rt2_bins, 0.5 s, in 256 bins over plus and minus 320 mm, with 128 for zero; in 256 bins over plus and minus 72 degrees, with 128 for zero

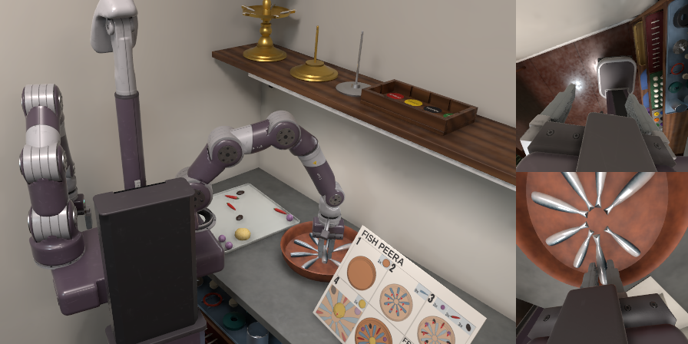R -60 -586 73, 1 1 -100, -52 -86 -1, 19. L 292 128 137, -1 0 -100, -26 -97 0, 94. Base. Camera -1173 247 1118, 78 -40 -48, -45 -89 3

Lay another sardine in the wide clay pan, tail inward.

0 127 128 127 128 128 128 207 128 128 128 128 128 128 0 128 128 128
